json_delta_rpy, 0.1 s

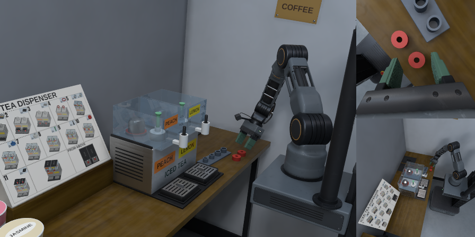R 387 -243 58, 25 43 -86, 87 -50 0, 58. Base. Camera -188 1323 733, 49 -81 -33, -85 -53 6

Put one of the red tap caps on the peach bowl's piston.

{"arm": {"position": {"x": -0.1, "y": -0.2, "z": -10.2}}}
